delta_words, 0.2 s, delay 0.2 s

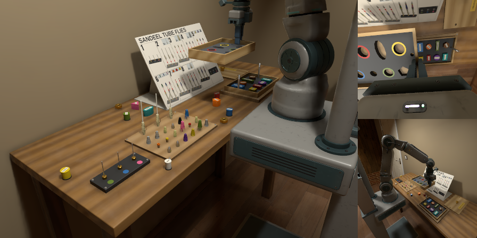R 237 254 1184, -1 100 -1, 62 1 79, 6. Base. Camera 480, -1 46 89, 100 3 0

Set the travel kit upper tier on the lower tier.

R right 86 down 18 away 64 tipaway 0 close 5 B500500500
